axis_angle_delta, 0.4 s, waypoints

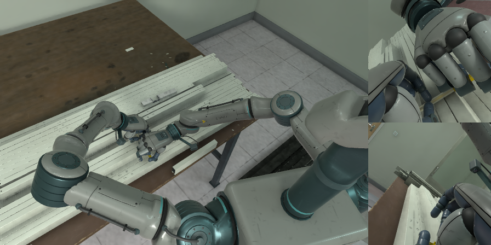R 411 266 83, -19 55 -81, -25 77 58, 11, tips 21 27 104, 17 69 106, 6 36 86, -8 32 79, -18 32 70. L 508 267 81, 0 -1 -100, -35 94 -1, 0, tips 16 -39 104, 20 -53 103, 7 -33 71, -8 -29 64, -17 -30 57. Camera -87 322 950, 58 -22 -78, -24 -97 9

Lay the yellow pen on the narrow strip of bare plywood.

right position: 0.4 -0.1 0.2; rotation: -0.01 -0.97 0.24 1.1; thumb: -1.6 -0.3 0.0; index: -0.1 0.5 0.0; middle: 0.0 0.0 -0.1; ring: 0.0 0.0 0.0; little: 0.0 -0.1 -0.1
left position: -0.5 -0.2 -0.3; rotation: -0.03 0.04 -1.00 0.9; thumb: 0.4 -1.6 -1.1; index: 0.4 1.5 -1.3; middle: 0.0 0.0 0.1; ring: 0.0 0.0 -0.1; little: 0.1 0.0 0.0
